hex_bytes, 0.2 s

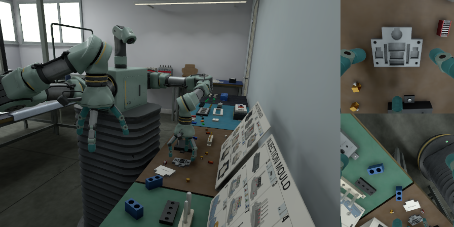R -201 244 614, 0 100 0, -6 0 100, 142, tips 0 -82 147, 71 41 147, -71 41 147. L 76 448 939, -1 100 0, -98 -1 -21, 101, tips 0 59 147, 50 -29 147, -50 -29 147. Base. Camera 485, 1 26 96, 100 -4 0

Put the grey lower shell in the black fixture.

8008008008008008000008008008008008008008008008007F57FC8948008008004A8800800800800800800800800800800800800
